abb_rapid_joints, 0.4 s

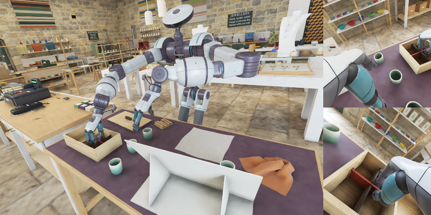R joints 95 23 -91 68 53 -48 44, 928 -23 884, 3 0 -100, 96 26 3, 0, tips 21 46 153, 29 67 154, 6 65 154. L joints 97 58 -80 104 64 -65 64, 761 255 1030, -9 -24 -97, -98 -17 14, 119, tips 21 14 152, 30 -130 154, 6 -130 154. Torso joints 502. Base. Camera 1232 878 1421, -64 -66 -39, -68 73 -11
T_ROB_R: MoveAbsJ [95.4,22.7,-91.2,68.1,53.2,-47.6,43.8], vmax, fine, tool0;
T_ROB_R: g_MoveTo 0.0;
T_ROB_R: Set_thumb [21.3,46.0,152.7];
T_ROB_R: Set_index [28.5,67.4,154.0];
T_ROB_R: Set_middle [5.6,65.1,153.5];
T_ROB_L: MoveAbsJ [97.3,58.0,-80.0,103.9,64.1,-65.5,64.2], vmax, fine, tool0;
T_ROB_L: g_MoveTo 119.0;
T_ROB_L: Set_thumb [21.4,13.5,151.9];
T_ROB_L: Set_index [29.9,-129.6,153.6];
T_ROB_L: Set_middle [5.8,-130.1,154.5];
Set_torso [501.7];
Set_base [0.0,0.0,0.0];

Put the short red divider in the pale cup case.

T_ROB_R: MoveAbsJ [95.5,22.7,-91.1,68.1,53.1,-47.6,43.8], vmax, fine, tool0;
T_ROB_R: Set_thumb [21.4,66.2,145.2];
T_ROB_R: Set_index [29.5,54.2,148.6];
T_ROB_R: Set_middle [6.6,56.4,148.8];
T_ROB_L: MoveAbsJ [105.3,52.0,-91.6,103.1,59.0,-64.4,69.0], vmax, fine, tool0;
Set_base [0.1,0.0,0.0];
